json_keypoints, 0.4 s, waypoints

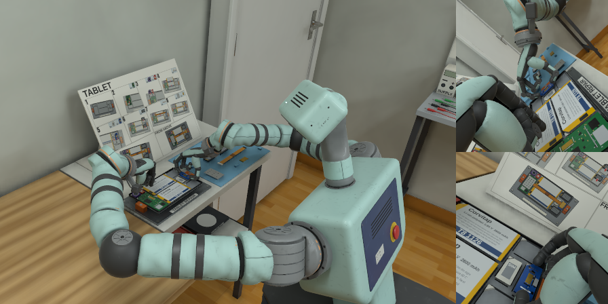R 617 -43 13, 0 36 -93, 100 0 -1, 22, tips 13 15 91, 14 62 92, 5 37 56. L 614 110 69, 3 -32 -95, -8 94 -32, 0, tips 18 -37 67, 15 -40 104, 5 -37 62. Base. Camera -104 866 814, 46 -73 -52, -81 -58 10
{"right": {"points": [617.5, -87.0, 125.1, 596.0, -43.2, 13.4, 638.2, -43.4, 13.2], "thumb": [13.3, 14.8, 90.6], "index": [13.6, 62.3, 91.6], "middle": [5.1, 36.8, 56.2]}, "left": {"points": [611.3, 149.2, 182.3, 613.5, 119.9, 65.6, 615.1, 101.1, 72.0], "thumb": [17.8, -37.2, 67.3], "index": [14.5, -39.7, 104.3], "middle": [5.2, -36.7, 62.3]}, "base": [0.0, 0.0, 0.000]}

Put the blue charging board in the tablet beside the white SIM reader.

{"right": {"points": [617.3, -87.3, 123.0, 597.3, -43.2, 11.4, 636.9, -43.4, 11.2], "thumb": [12.9, 15.9, 89.9], "index": [13.6, 59.3, 90.6], "middle": [5.1, 36.8, 56.3]}, "left": {"points": [610.0, 150.3, 182.6, 613.3, 120.8, 65.9, 615.0, 101.9, 72.4], "thumb": [18.8, -38.3, 68.0], "index": [14.8, -40.3, 104.5], "middle": [5.1, -36.1, 62.5]}, "base": [0.2, 0.4, 0.000]}
